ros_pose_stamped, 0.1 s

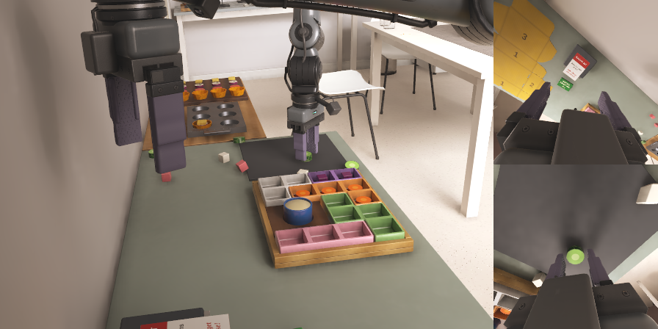R -75 -356 27, 0 0 -100, -87 -49 0, 44. L 394 187 337, 5 4 -100, 22 -98 -3, 94. Base. Camera 462 658 517, -32 -86 -41, -93 37 -7
right_pose: {position: {x: -0.0755, y: -0.3557, z: 0.0274}, orientation: {x: 0.864, y: -0.503, z: -0.001, w: 0.001}}
right_gripper: {position: 0.0439}
left_pose: {position: {x: 0.3937, y: 0.1868, z: 0.3371}, orientation: {x: -0.994, y: -0.108, z: -0.026, w: 0.018}}
left_gripper: {position: 0.0940}
base: {forward: 0.0000, left: 0.0000, turn_left: 0.000}

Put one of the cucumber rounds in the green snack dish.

right_pose: {position: {x: -0.0749, y: -0.3560, z: 0.0251}, orientation: {x: 0.865, y: -0.503, z: -0.001, w: 0.001}}
right_gripper: {position: 0.0409}
left_pose: {position: {x: 0.3937, y: 0.1866, z: 0.3369}, orientation: {x: -0.994, y: -0.108, z: -0.026, w: 0.018}}
base: {forward: -0.0002, left: -0.0001, turn_left: 0.000}
